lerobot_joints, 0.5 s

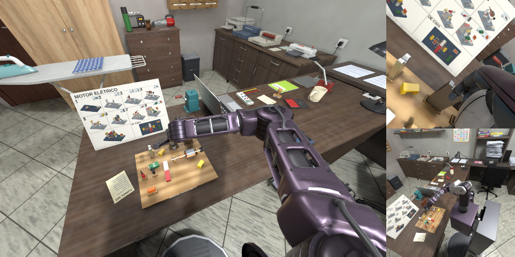R joints 81 29 -98 109 42 -71 80, 512 -10 133, 0 1 -100, 98 17 0, 27, tips 13 12 105, 12 67 105, 6 37 62, -8 34 56, -17 33 50. Torso joints 662. Base. Head -13 46. Camera 130 -19 615, 68 -15 -72, -22 -98 0
{"j1.pos": 81.2, "j2.pos": 29.3, "j3.pos": -97.7, "j4.pos": 108.9, "j5.pos": 41.6, "j6.pos": -71.4, "j7.pos": 80.2, "grip.pos": 34, "thumb_x.pos": 12.6, "thumb_y.pos": 12.0, "thumb_z.pos": 104.6, "index_x.pos": 12.2, "index_y.pos": 66.6, "index_z.pos": 105.5, "middle_x.pos": 5.5, "middle_y.pos": 36.8, "middle_z.pos": 62.0, "ring_x.pos": -7.9, "ring_y.pos": 33.6, "ring_z.pos": 55.6, "little_x.pos": -17.4, "little_y.pos": 32.5, "little_z.pos": 50.1, "t1.pos": 662.1, "forward.pos": 0.0, "left.pos": 0.0, "turn_left.pos": 0.0, "pan.pos": -12.5, "tilt.pos": 45.8}

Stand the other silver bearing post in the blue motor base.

{"j1.pos": 81.9, "j2.pos": 8.6, "j3.pos": -98.5, "j4.pos": 84.2, "j5.pos": 46.4, "j6.pos": -67.5, "j7.pos": 77.2, "grip.pos": 33, "thumb_x.pos": 12.6, "thumb_y.pos": 12.1, "thumb_z.pos": 104.6, "index_x.pos": 12.2, "index_y.pos": 66.5, "index_z.pos": 105.5, "middle_x.pos": 5.5, "middle_y.pos": 36.8, "middle_z.pos": 62.1, "ring_x.pos": -7.9, "ring_y.pos": 33.7, "ring_z.pos": 55.6, "little_x.pos": -17.2, "little_y.pos": 32.5, "little_z.pos": 50.2, "t1.pos": 660.2, "forward.pos": 0.0, "left.pos": 0.0, "turn_left.pos": 0.0, "pan.pos": -12.5, "tilt.pos": 45.8}
